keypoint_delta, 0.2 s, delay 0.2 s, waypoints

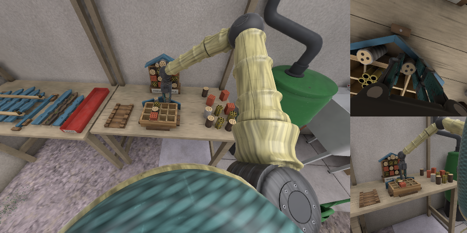R -66 639 740, 0 100 0, 100 0 -6, 31. Head -26 49. Camera 737, 0 76 65, 100 0 0

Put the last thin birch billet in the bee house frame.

R499501500491500500512500499 E500500
